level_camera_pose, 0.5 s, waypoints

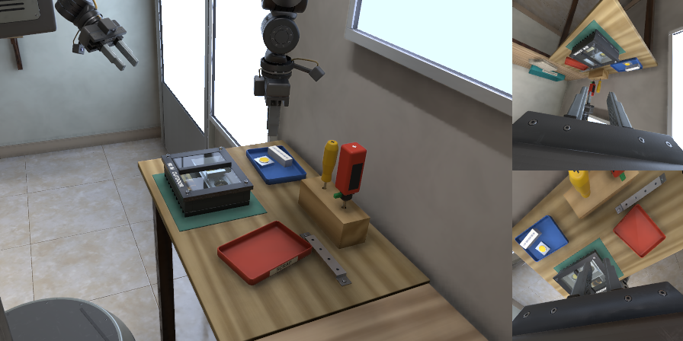R 62 434 934, 1 100 0, 7 0 -100, 22. L -308 387 1173, 71 57 -42, 51 0 86, 36. Base. Camera 658, 3 50 86, 100 -6 0
R516609484501600500507500400022 L423597543571557458551500586036 B500500500

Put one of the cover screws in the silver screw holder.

R503612489500600500540500408022
